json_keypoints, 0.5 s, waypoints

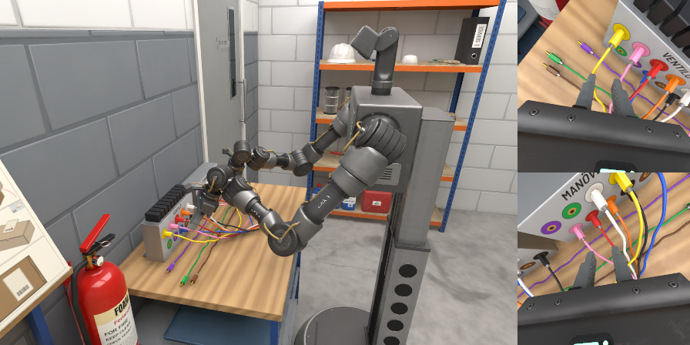R 645 -123 139, 47 -17 -87, -39 -92 -3, 27. L 647 225 150, 47 17 -87, 42 -91 5, 27. Base. Camera 209 1126 771, 20 -90 -40, -98 -22 0
{"right": {"points": [589.3, -102.8, 243.0, 654.4, -101.4, 139.5, 636.1, -144.6, 138.0]}, "left": {"points": [590.7, 205.0, 253.6, 657.1, 204.1, 150.9, 637.6, 246.7, 148.6]}, "base": [0.0, 0.0, 0.000]}

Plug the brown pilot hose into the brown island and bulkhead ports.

{"right": {"points": [571.8, -192.8, 233.6, 645.8, -221.5, 140.6, 608.6, -248.4, 131.1]}, "left": {"points": [574.0, 228.5, 237.3, 648.0, 255.1, 143.7, 611.4, 282.8, 134.4]}, "base": [0.1, 0.0, 0.000]}
